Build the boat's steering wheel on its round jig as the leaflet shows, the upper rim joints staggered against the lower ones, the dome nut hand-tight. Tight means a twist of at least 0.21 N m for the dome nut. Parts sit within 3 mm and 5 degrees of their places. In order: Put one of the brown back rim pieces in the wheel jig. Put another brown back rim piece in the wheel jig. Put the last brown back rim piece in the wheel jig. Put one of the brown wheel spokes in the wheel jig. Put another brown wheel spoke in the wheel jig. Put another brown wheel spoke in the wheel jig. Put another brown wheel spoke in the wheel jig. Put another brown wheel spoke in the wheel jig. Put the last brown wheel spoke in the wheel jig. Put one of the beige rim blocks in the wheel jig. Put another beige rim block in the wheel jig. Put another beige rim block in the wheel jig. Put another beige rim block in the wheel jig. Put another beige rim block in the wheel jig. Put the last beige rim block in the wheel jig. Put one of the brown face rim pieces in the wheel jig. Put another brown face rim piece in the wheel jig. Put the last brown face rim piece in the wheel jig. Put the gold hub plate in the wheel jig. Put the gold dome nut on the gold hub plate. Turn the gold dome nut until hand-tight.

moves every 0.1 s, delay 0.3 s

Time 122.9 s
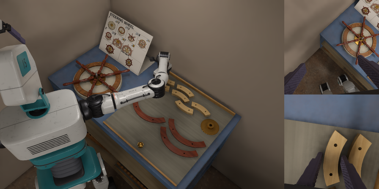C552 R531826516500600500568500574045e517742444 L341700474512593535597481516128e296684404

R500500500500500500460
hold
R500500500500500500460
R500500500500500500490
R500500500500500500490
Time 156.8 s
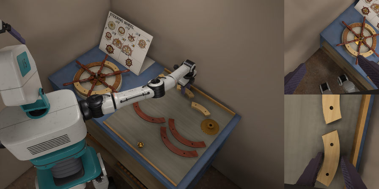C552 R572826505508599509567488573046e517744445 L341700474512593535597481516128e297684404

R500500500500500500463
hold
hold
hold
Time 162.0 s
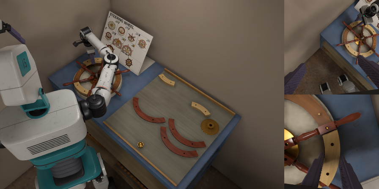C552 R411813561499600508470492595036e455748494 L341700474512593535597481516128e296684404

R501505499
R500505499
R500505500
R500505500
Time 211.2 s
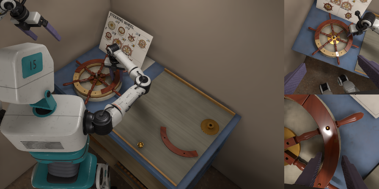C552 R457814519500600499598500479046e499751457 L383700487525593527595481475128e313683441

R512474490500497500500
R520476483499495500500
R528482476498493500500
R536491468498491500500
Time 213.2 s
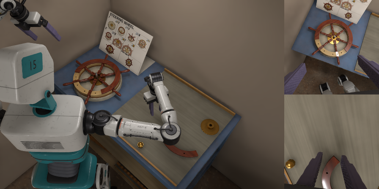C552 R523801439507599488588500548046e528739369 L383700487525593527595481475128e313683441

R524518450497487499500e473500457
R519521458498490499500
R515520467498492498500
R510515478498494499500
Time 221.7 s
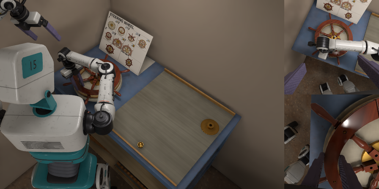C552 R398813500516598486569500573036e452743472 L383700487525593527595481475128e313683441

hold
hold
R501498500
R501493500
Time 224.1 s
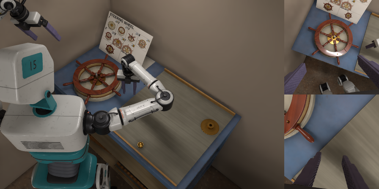C552 R486801479498600498598501482052e529741415 L383700487525593527595481475128e313684441

R561501483503517498500
R562500483502517498500
R561500482502516498500
R561500481502516497500e499504475 Le500500501
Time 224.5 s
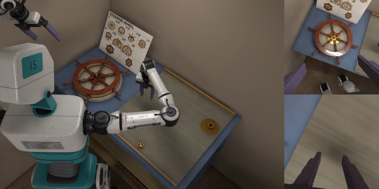C552 R513801472500600502590501457052e532742396 L383700487525593527595481475128e313684441

R560500480502516497500e498505480
R560500480502516497500
R560500478502516497500
R560500477502516497500
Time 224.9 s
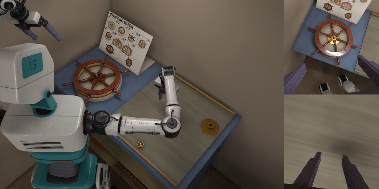C552 R540801464503600505577501436052e531744386 L383700487525593527595481475128e313684442

R559501476502515497500
R559502475501515496500
R558505475501515496500e500501504
R554511477501515496500e500502508
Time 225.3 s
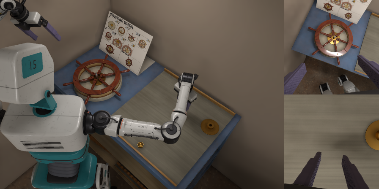C552 R566801454508599507559501419052e531743381 L383700487525593527595481475128e313684442

R548517478501513497500e501501510
R540520482501510497500
R530519487500508497500
R519513492500505498500
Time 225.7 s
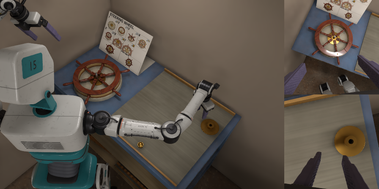C552 R591805443513599506540501408052e531744385 L383700487525593527595481475128e313684442

R510508496500503498500
R504504499
hold
hold
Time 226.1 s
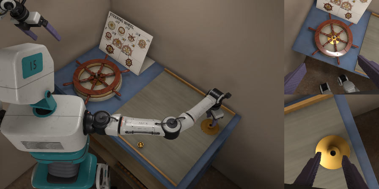C552 R602812437515599505530500405052e531744389 L383700487525593527595481475128e313684442

hold
hold
R500503500
R500507500
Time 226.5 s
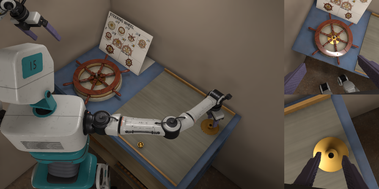C552 R602812437517598505529500404052e531744389 L383700487525593527595481475128e313684442

R500513500
R500519500
R500522500
R501521500
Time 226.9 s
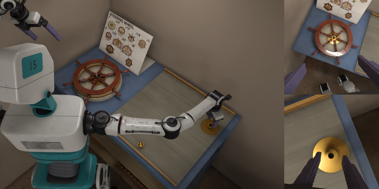C552 R602815437517598505529500404052e531744389 L383700487525593527595481475128e313684442

R501515500
R500509500
hold
R500501500
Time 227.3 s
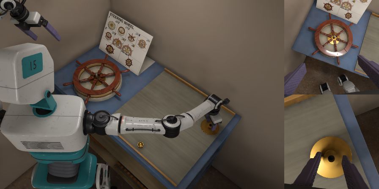C552 R603824437517598505529500404052e531744391 L383700487525593527595481475128e313684442

hold
R500500500501500500460
R500500500501500500460
R500500500500500500460
hold
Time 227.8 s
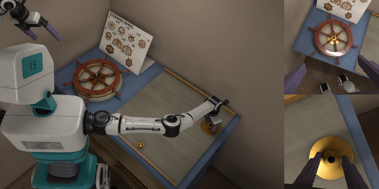C552 R603825437517598505529500404052e531744391 L383700487525593527595481475128e313684442

R500500500500500500462
hold
hold
hold
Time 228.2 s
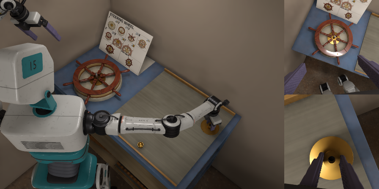C552 R603825437517598506529500404038e531744391 L383700487525593527595481475128e313684442

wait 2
R500495500
R499488500
R496475503500499500500
R491464506
R483457511500498500500
R474457517500496500500e499501490
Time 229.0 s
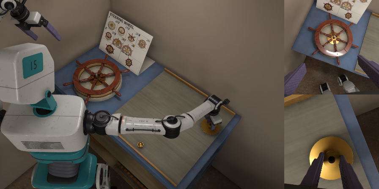C552 R602820438516598505530500405037e531744389 L383700487525593527595481475128e313684442

R464464524500494500500e498502491
R455473530501493500500e498501494
R448484533501493501500e499500498
R445493535500492501500e499500503
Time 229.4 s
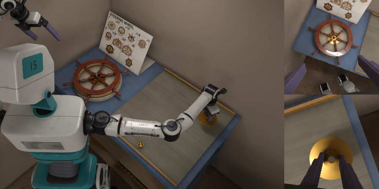C552 R591803445517598506535500406037e531744384 L383700487525593527595481475128e314684441

R443498535500491501500e501500507
R441499535500491501500
R441499534500492501500
R441499534500492501500
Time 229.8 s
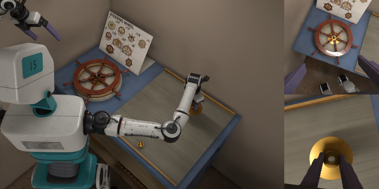C552 R568799459516598508546500411037e531744384 L383700487525593527595481475128e313684442

R441499533500491501500
R441499532500491501500
R441498531501492501500
R441498530501492500500
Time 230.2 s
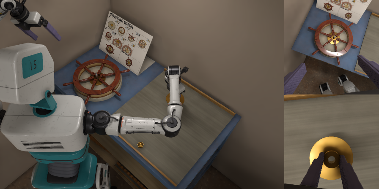C552 R543799474515598510557500418037e532743393 L383700487525593527595481475128e313684442

R441498529500492500500e494496538
R441499529500492500500e491494541
R441498528500492501500e489493541
R440498527500492501500e485495544
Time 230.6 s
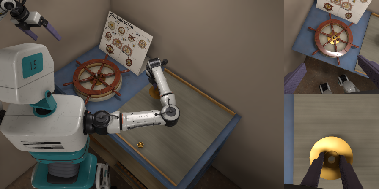C552 R517799487513598512566500425037e530741408 L383700487525593527595481475128e313683442

R440498527501492500500e481494545
R440498527501492500500
R440498526501492501500
R439498525500491501500
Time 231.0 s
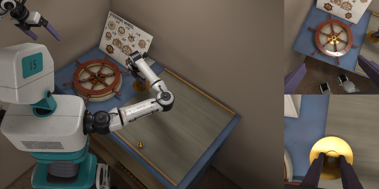C552 R491799500512598513575500434037e524739428 L383700487525593527595481476128e313684442

R439498524500491500500
R439498524501492500500
R439498524501492500500
R439498523501492501500
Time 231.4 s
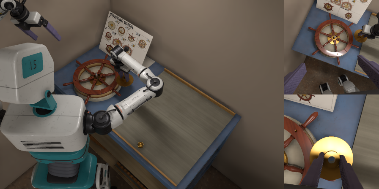C552 R464799511510599514583500444037e510738448 L383700487525593527595481476128e313684442

R442498521501492501500e456496527
R448498519501493500500e457495522
R458498515501494500500
R468500511501495500500
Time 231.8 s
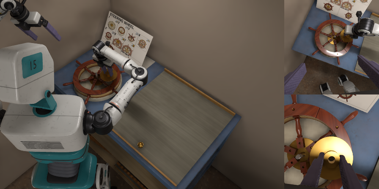C552 R438799521507599515589500454037e490737462 L383700487525593527595481476128e313684442

R480502507
R490504504501499500500
R497502502
R499500501500499500500
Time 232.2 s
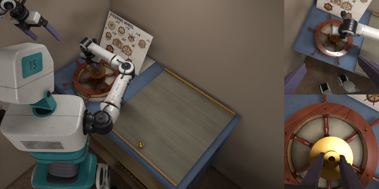C552 R423800526507598516592500460037e477737468 L383700487525593527595481475128e313684442

R500498500
hold
hold
hold
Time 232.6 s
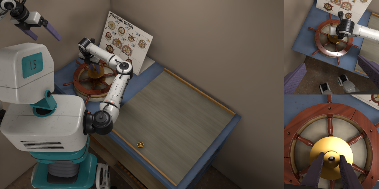C552 R422801527506598516592500461037e476737468 L383700487525593527595481475128e313684442

R500500500
R500502500
R501504500501500500500
R500504499
R500504499
R499503500
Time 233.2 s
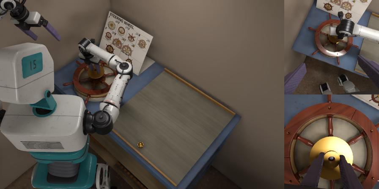C552 R422802527507598516592500461037e476738468 L383700487525593527595481475128e313684442

R500503500
R500503499
R500504499
R500504500
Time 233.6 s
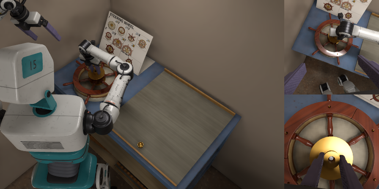C552 R422804527506598517592501461037e476739468 L383700487525593527595481475128e313684442

R500504500
R500503500
R500504500
R500504500
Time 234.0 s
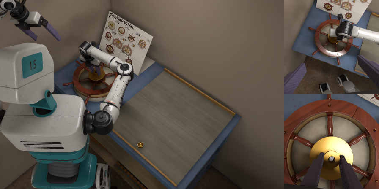C552 R422806527506598517592501461037e476740468 L383700487525593527595481475128e313684442

R500504500
R500503500
R500503500
R500504500
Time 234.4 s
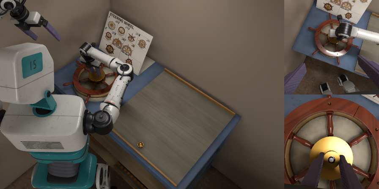C552 R422809527506598517592501461037e476741468 L383700487525593527595481475128e313684442

R500503499
hold
hold
R500498500
